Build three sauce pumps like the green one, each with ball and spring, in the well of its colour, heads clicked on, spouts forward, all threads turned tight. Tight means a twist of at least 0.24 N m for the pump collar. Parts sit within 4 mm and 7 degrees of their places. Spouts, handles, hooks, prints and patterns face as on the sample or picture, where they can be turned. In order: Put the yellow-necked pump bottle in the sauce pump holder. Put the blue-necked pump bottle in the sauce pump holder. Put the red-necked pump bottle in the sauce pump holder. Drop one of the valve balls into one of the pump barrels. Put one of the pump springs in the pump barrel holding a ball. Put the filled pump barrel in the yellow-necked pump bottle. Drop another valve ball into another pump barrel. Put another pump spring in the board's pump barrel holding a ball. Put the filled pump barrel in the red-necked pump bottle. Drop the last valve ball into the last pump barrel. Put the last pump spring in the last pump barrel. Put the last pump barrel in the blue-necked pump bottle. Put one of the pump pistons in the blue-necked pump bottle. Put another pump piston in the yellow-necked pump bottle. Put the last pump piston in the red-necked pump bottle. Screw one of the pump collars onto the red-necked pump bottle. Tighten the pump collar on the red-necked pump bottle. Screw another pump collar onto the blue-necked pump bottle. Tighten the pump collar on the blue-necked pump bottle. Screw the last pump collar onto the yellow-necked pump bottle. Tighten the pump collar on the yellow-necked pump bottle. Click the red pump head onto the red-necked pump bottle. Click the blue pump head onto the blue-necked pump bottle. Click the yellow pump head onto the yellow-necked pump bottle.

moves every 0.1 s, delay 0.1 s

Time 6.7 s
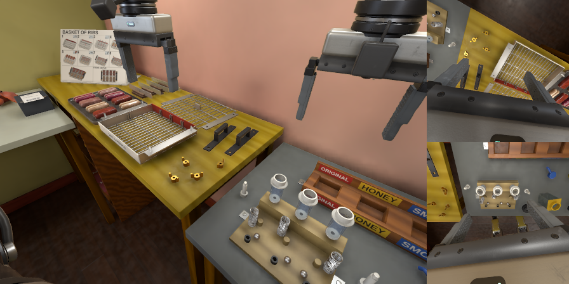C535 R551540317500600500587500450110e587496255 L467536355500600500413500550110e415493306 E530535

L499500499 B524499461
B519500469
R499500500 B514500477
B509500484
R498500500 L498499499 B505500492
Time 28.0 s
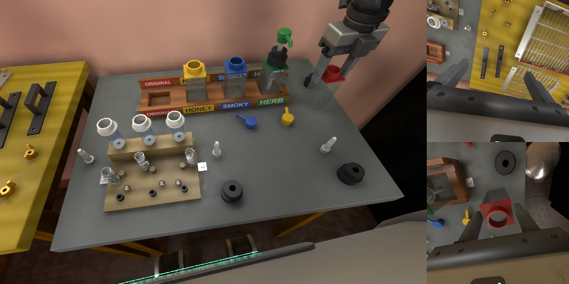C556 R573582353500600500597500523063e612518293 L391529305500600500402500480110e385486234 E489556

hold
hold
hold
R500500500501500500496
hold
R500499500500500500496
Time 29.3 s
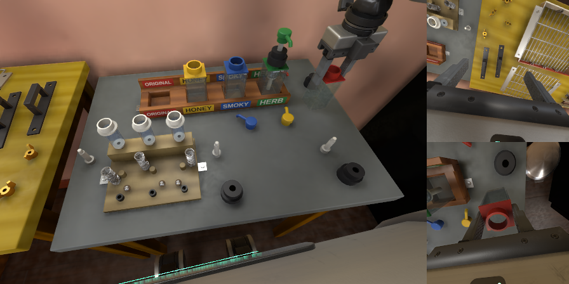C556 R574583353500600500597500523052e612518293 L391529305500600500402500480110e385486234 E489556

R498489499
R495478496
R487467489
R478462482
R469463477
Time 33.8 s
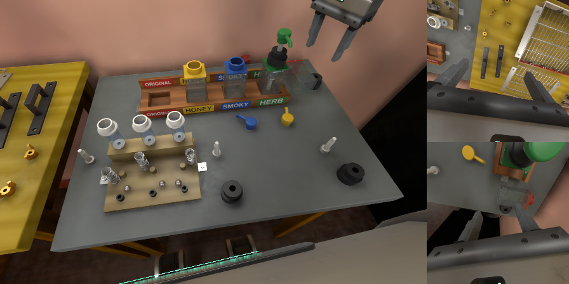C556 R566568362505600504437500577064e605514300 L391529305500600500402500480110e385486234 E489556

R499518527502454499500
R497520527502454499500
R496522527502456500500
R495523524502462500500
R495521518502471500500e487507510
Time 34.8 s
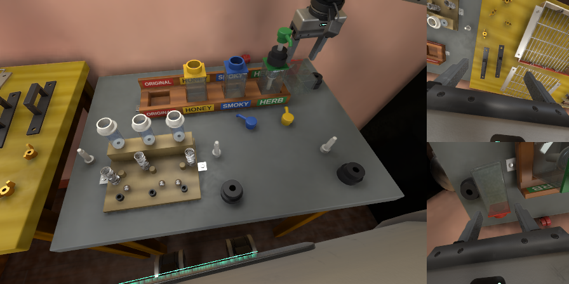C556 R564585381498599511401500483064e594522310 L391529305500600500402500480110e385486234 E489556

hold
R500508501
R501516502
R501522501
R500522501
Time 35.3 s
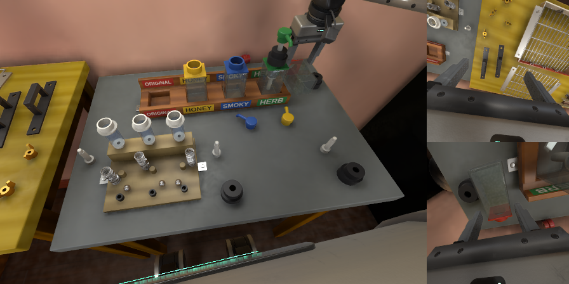C556 R564591381498599511401500483064e593525310 L391529305500600500402500480110e385486234 E489556

R500518500
R500511500
R500505500
hold
hold
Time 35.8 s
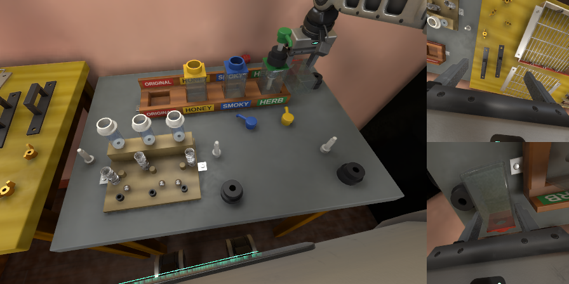C556 R564597381498599511401500483064e592528310 L391529305500600500402500480110e385486234 E489556

hold
R500500500499500500495
hold
R499500500500500500495
hold
R500500500500500500495
hold
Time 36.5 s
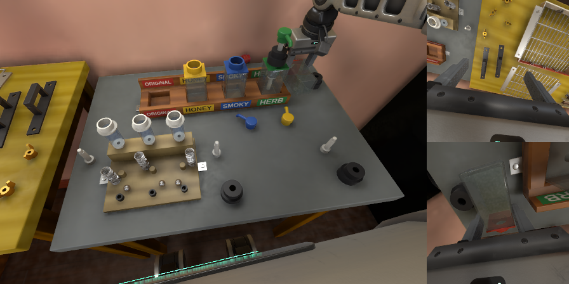C556 R564597381498599510401500483054e592528311 L391529305500600500402500480110e385486234 E489556

hold
hold
R500500500500500500495
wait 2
R500490499
R501480497500501500500
R503475487500505500500
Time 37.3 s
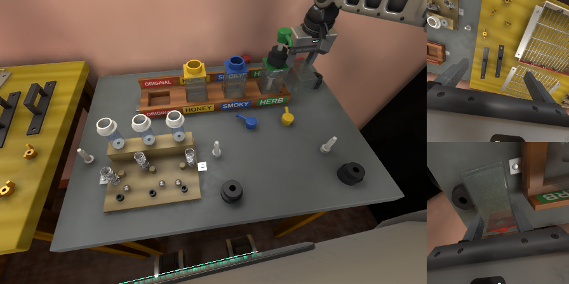C556 R564594381498599510401500483052e592527310 L391529305500600500402500480110e385486234 E489556

R506478476500511500500
R509484467500521500500e527487480
R511490462500529500500
R513495464499532500500
R513499468499532500500
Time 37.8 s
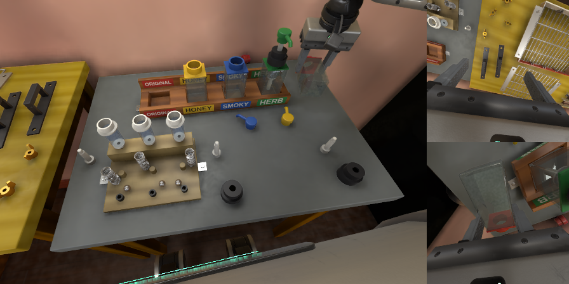C556 R569585364503599511403500524052e607521299 L391529305500600500402500480110e385486234 E489556

R513501471499533500500
R514501473500533500500
R514501475500533500500
R514502476500533500500
R514503477499533500500e512500483
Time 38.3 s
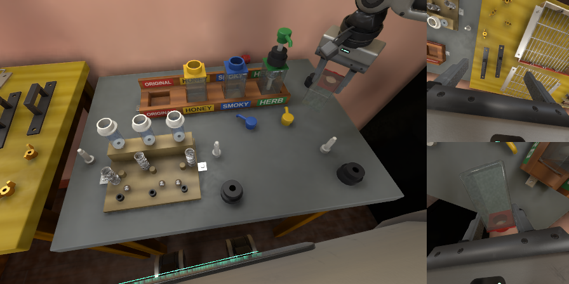C556 R576586350508599507434500575052e615523289 L391529305500600500402500480110e385486234 E489556

R514505478499532501500e510500485
R513508480500530500500
R512512482500528500500
R509516487499520500500
R505519493499511500500
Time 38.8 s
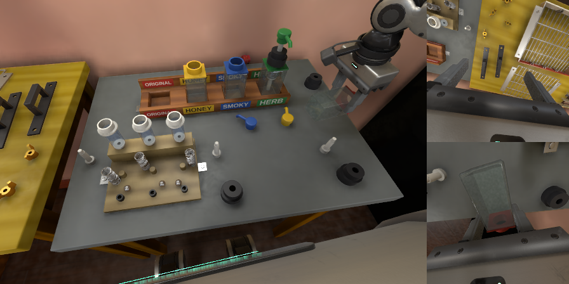C556 R583591341510599503477500597052e620524283 L391529305500600500402500480110e385486234 E489556

R502516498500504500500
R500510499
R500505500
R500502500500500500500
hold
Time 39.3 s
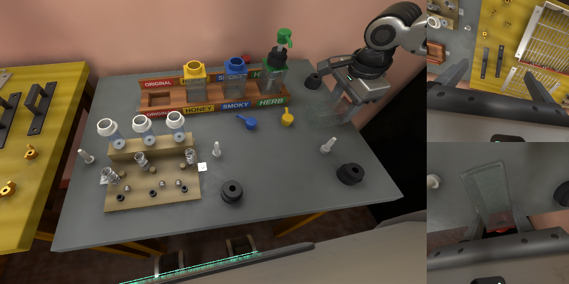C556 R583597339510599502483500599052e620526282 L391529305500600500402500480110e385486234 E489556

hold
R500499500500500500514
hold
hold
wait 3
R499501500499500505500
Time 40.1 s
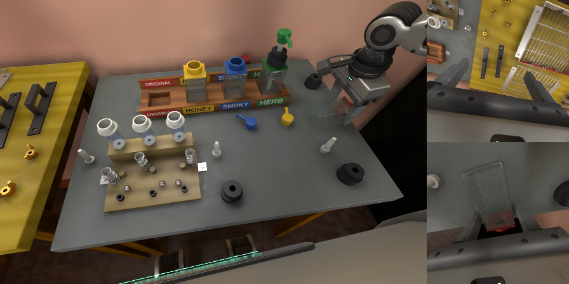C556 R583597340510599502483500599066e620526283 L391529305500600500402500480110e385486234 E489556

R499501500498500510500
R500501500498500516500
R499501500497500520500
R499502499496499523500
R499501500496499524500
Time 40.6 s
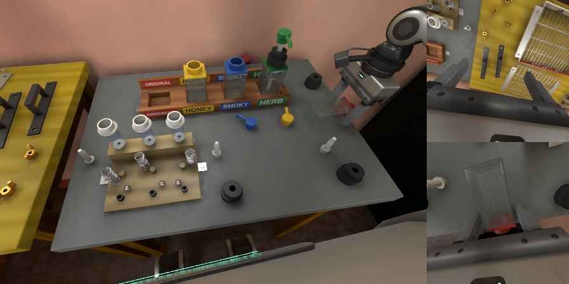C556 R583598339480598496482500598066e622527277 L391529305500600500402500480110e385486234 E489556

R499501500496500524500
R499501500496500524500
R499501500496499524500
R499500500496499522500
R498500500497499519500
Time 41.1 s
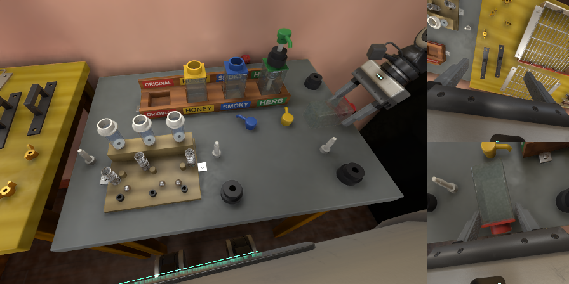C556 R583598339444582489482500598066e623529277 L391529305500600500402500480110e385486234 E489556

R499500500498500515500
R499500500498500510500
R500500500498500506500
hold
R500500500500500501500
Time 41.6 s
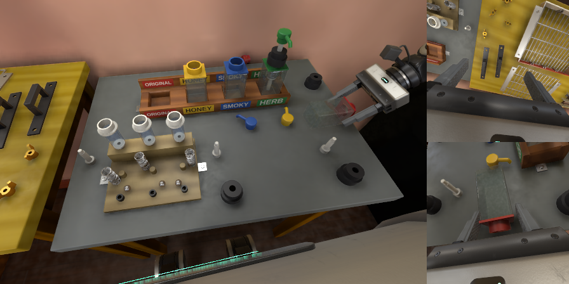C556 R582598339428568486481500598066e621532281 L391529305500600500402500480110e385486234 E489556

hold
hold
R500500500500500500494
hold
R500500500500500500494
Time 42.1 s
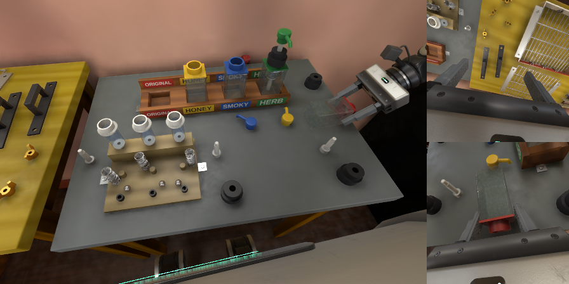C556 R582598339428568486481500598060e621532281 L391529305500600500402500480110e385486234 E489556

hold
R500501500500500500494
hold
hold
hold
R501490499500500498494
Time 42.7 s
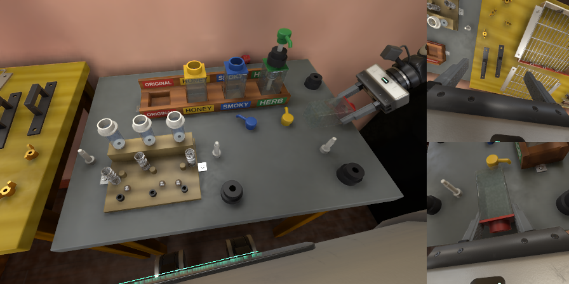C556 R582598340428568486481500598052e621532281 L391529305500600500402500480110e385486234 E489556

R501477498501499495500
R498462498502498490500
R494454497503496485500
R486452498505493480500
R477456497506490476500e497485506 Le500501500
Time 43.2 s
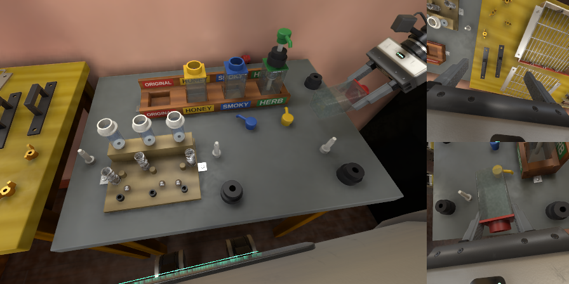C556 R580579338446583486475500597052e623527275 L391529305500600500402500480110e385486234 E489556

R469463497508487475500
R463468496509484476500
R458475495510482478500
R454480494510481481500
R452483492510481483500
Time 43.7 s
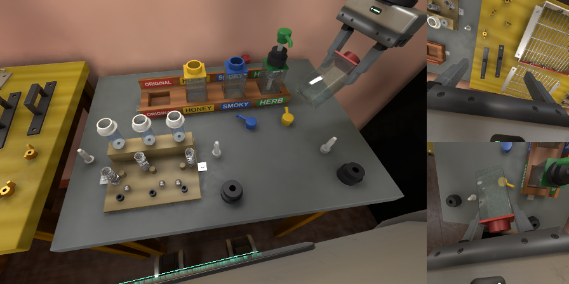C556 R560563336490599494448500585052e616518288 L391529305500600500402500480110e385486234 E489556

R451485491511481485500e469477532
R450486491512480487500e464475531
R450487491512480488500e459476530
R449487492513480489500e456476527
R448485493514479490500
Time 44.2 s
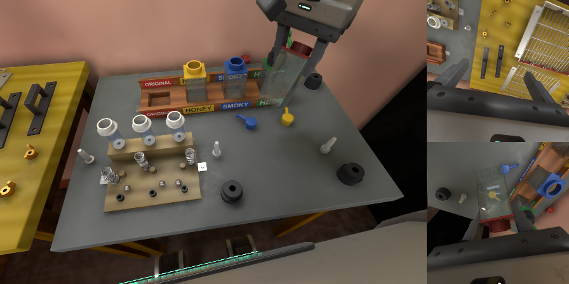C556 R533556331514597518421500561052e595505305 L391529305500600500402500480110e385486234 E489556

R447484494515479491500
R447484496515478492500
R446485499516477494500e450480509
R444486501516477495500e452482505
R443492503514478497500e453490504
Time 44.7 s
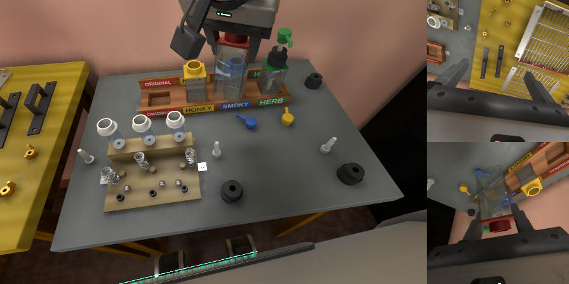C556 R507548329514587548404500528052e573496311 L391529305500600500402500480110e385486234 E489556

R442499507512480499500e457496503
R444507513510482500500
R447512518508484500500
R453519524505487500500
R459525529504490501500
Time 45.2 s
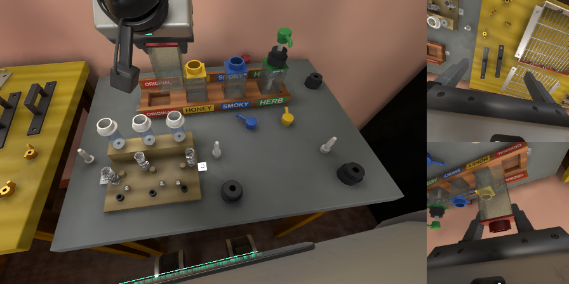C556 R475552337496575566400501492052e547497314 L391529305500600500402500480110e385486234 E489556

R468531532503494501500
R476535531501496501500
R487535524
R495532516
R500524510
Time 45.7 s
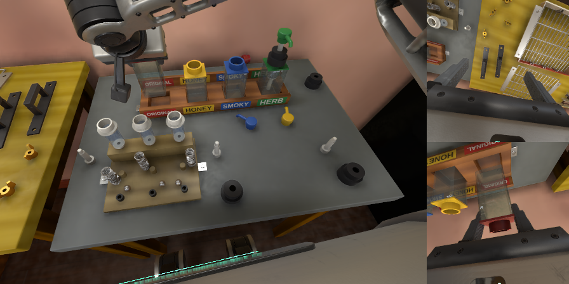C556 R463567349490573567401500485052e539507316 L391529305500600500402500480110e385486234 E489556

R501516505500500500500
R501507502
hold
hold
R501506501e498501500
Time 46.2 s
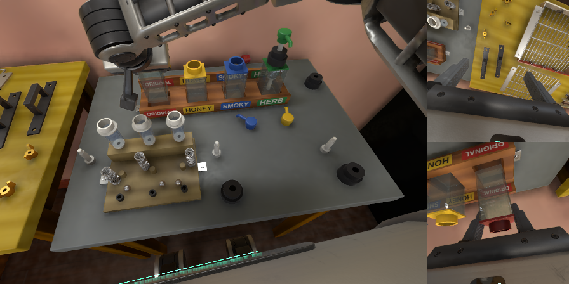C556 R463573351490573567401500485052e538511317 L391529305500600500402500480110e385486234 E489556

R501512502e497503500
R500515501
R500515500
R500512500
R500508500
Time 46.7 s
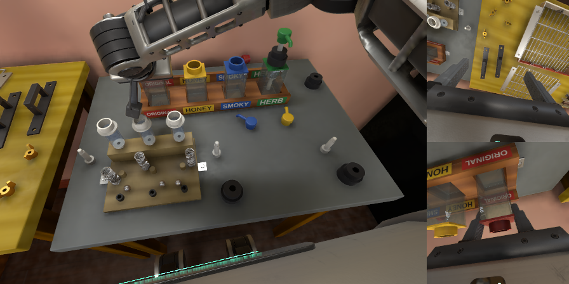C556 R463580352490573567401500485052e536514317 L391529305500600500402500480110e385486234 E489556

hold
hold
hold
R500501500500500500511
hold
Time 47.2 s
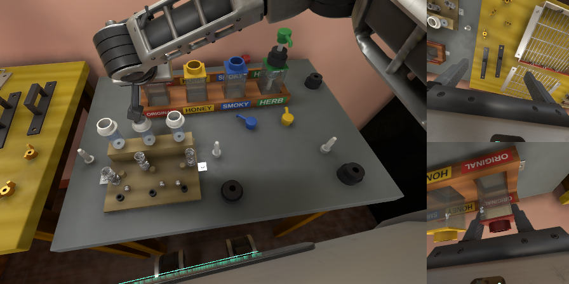C556 R463581352490573567401500485063e536515317 L391529305500600500402500480110e385486234 E489556

hold
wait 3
R500489499
R500477498499500500500
R501466497496500499500
R503461497493502499500
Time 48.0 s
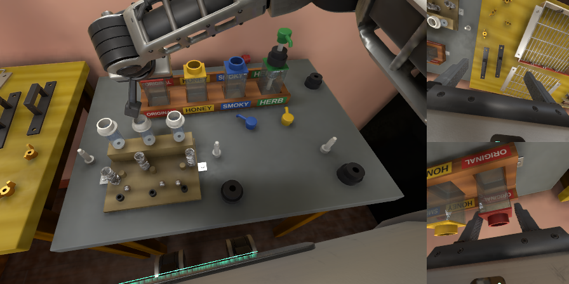C556 R463576351490574567401500485063e537513317 L391529305500600500402500480110e385486234 E489556

R510467501489512499500
R518479505487524500500
R524488508486532501500
R526492509486536502500e491500498
R526494509487538504500e494500498
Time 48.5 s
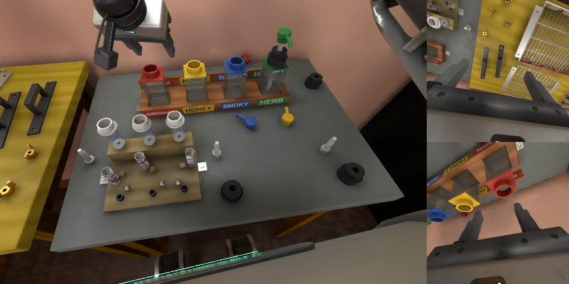C556 R472561353511587548403500522063e536507315 L391529305500600500402500480110e385486234 E489556

R525495509488538506500
R524498509489538508500
R524500510491538509500
R522501511492537510500
R520501512493537511500
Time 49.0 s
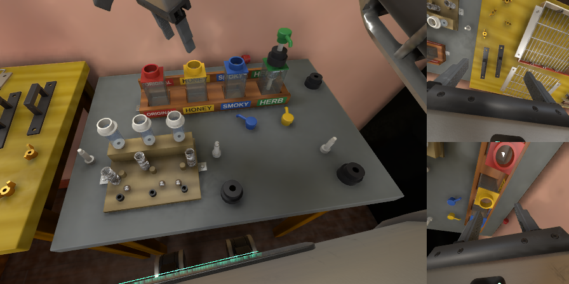C556 R483560357521596519435499576063e537510316 L391529305500600500402500480110e385486234 E489556

R519502512495538512500e518504504
R519503513498538512500
R518502515500538513500
R518503515501538513500
R519504517503538512500
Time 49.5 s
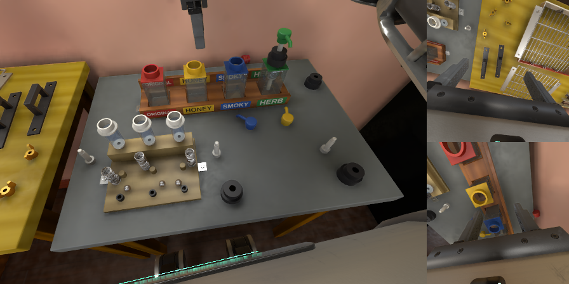C556 R495561365502600501508499600063e551514319 L391529305500600500402500480110e385486234 E489556

R520504519505538511500e534503500
R522504522507538511500e535501498
R525505524508538510500
R531506528510539507500
R536508532510539505500
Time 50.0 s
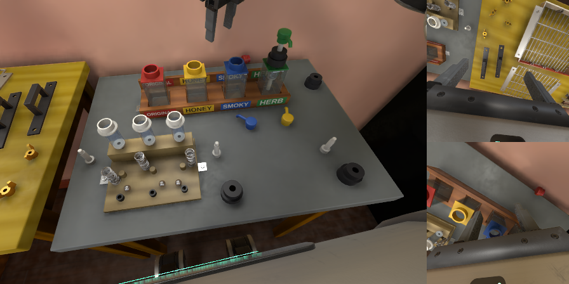C556 R507564377488598517571497570063e568516319 L391529305500600500402500480110e385486234 E489556

R539511535511537503500
R540515536510534502500e509503498
R534521532508525500500e501508501
R525526527505515499500e494512503
R513532519502506500500
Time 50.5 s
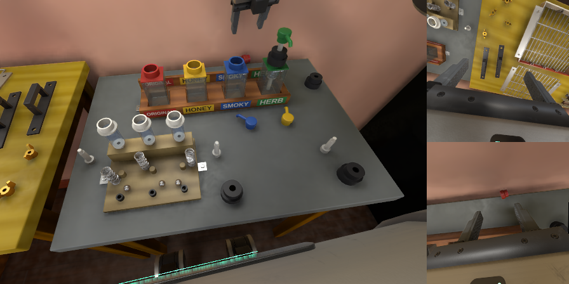C556 R526572394500593537598492519063e571520318 L391529305500600500402500480110e385486234 E489556

R506533512
R502529506500500500500
R500523504
R499517502
R500512501
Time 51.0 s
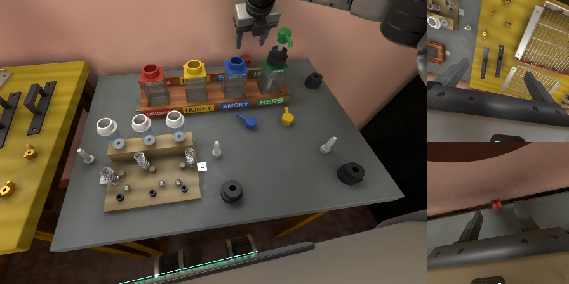C556 R529587400501592538598492515063e568527319 L391529305500600500402500480110e385486234 E489556

R499506500
R499502500
hold
hold
Re500495500
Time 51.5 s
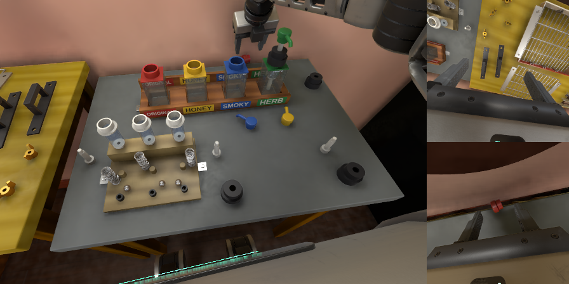C556 R529589400501592538598492516063e568528319 L391529305500600500402500480110e385486234 E489556

Re498490500 Le500499500
Re496486500
Re495487501
Re495486500
Re494486500
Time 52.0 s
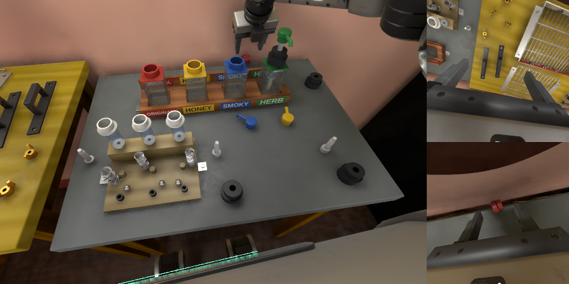C556 R529589400501592538598492516063e566522320 L391529305500600500402500480110e385486234 E489556

hold
Re497495500
hold
hold
hold
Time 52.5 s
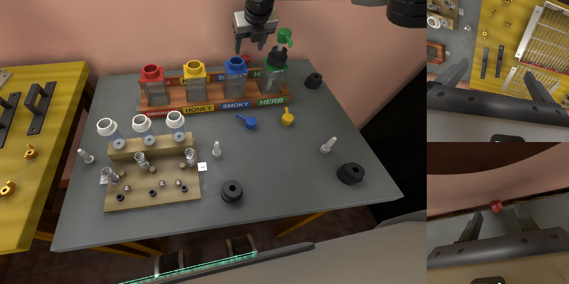C556 R529589400501592538598492516063e564519319 L391529305500600500402500480110e385486234 E489556

R500505501500500500473
R500509502
R499512502
R499511502
R499511502
R500511502
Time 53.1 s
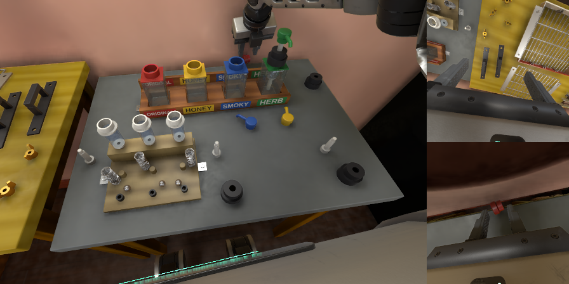C556 R528593401501592538598492516036e563522320 L391529305500600500402500480110e385486234 E489556

R500512501
R500511501
R500510501
R500508501
hold
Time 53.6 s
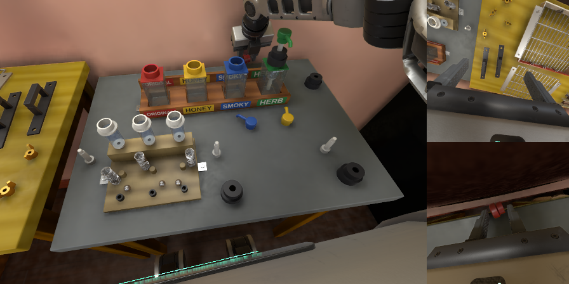C556 R528600401501592538598492515036e561527320 L391529305500600500402500480110e385486234 E489556

hold
R500500500
hold
R500500500500500500496
hold
R500500500500500500496
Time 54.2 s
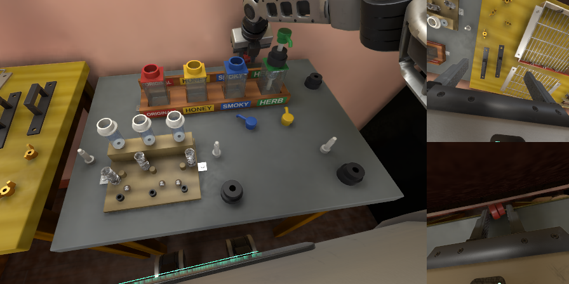C556 R528600401501592538598492516032e561527320 L391529305500600500402500480110e385486234 E489556

hold
R500500500500500500496
hold
R500500500500500500496
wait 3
R500494500
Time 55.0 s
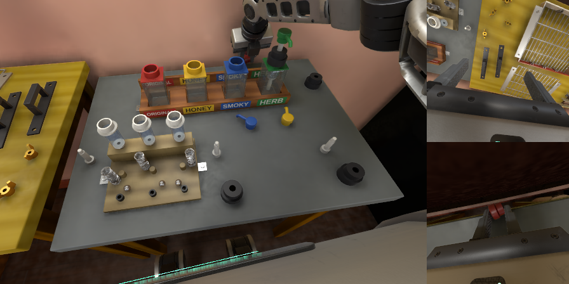C556 R528600401501592538598492516026e561527320 L391529305500600500402500480110e385486234 E489556

R500487499
R500483499
R500483499
R500484499e502487499
R501484498
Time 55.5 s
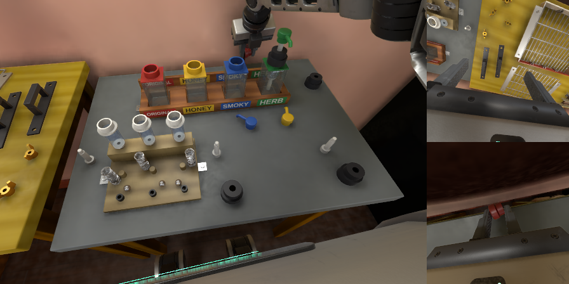C556 R528593401501592538598492516026e562524320 L391529305500600500402500480110e385486234 E489556

R501486498
R500490498
R500494499
hold
R500500500
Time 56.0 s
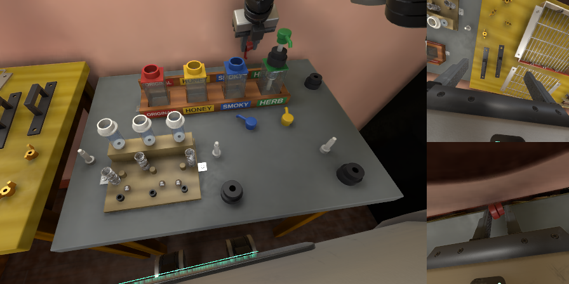C556 R528588400501592538598492516026e564519320 L391529305500600500402500480110e385486234 E489556

hold
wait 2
R500490498
R500478495
R500466492
R502462490499501500500
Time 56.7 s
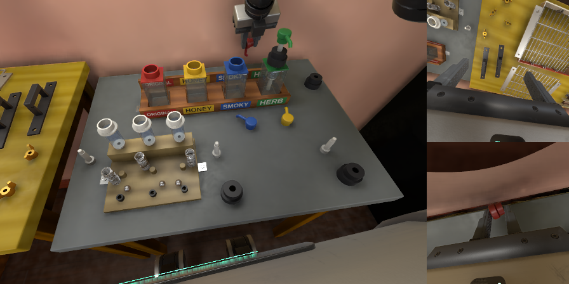C556 R528582399501592538598492516026e567514318 L391529305500600500402500480110e385486234 E489556

R511462488494506499500e505477493
R520466485489511499500
R528473483486516500500
R534483480483521501500
R536492478483524501500
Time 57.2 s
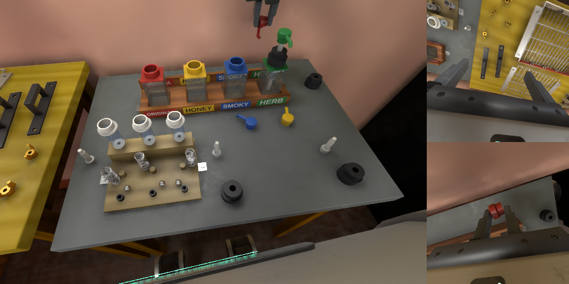C556 R536565392507597525600493502026e569506316 L391529305500600500402500480110e385486234 E489556

R535500477483526501500
R535503477484527502500
R533504477485527503500
R529504476486526504500e514505498
R526505476486526505500e516505496
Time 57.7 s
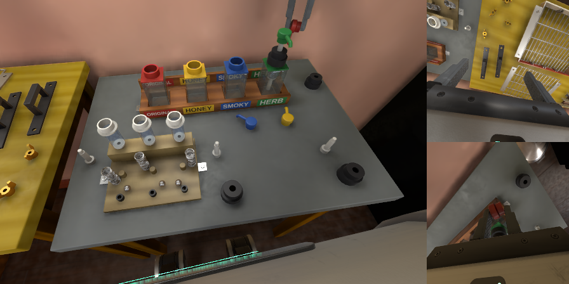C556 R555564380506599492590491458026e573509316 L391529305500600500402500480110e385486234 E489556

R523504477487526506500
R519505476487526508500
R515507475488526509500
R512509475489526510500
R509510475490525511500
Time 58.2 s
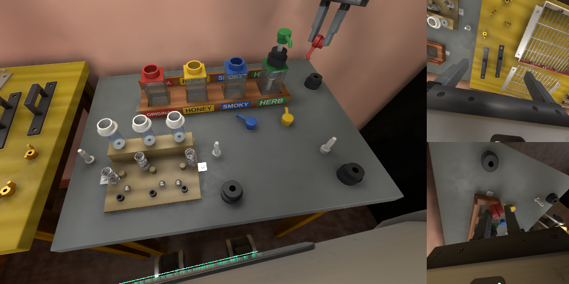C556 R566567367484594470562486423026e585513312 L391529305500600500402500480110e385486234 E489556

R508512474490524513500e539510476
R507514474491524514500e539509472
R507515474493524514500e541513467
R506517475495524514500e541519462
R505519475496524514500e538521458
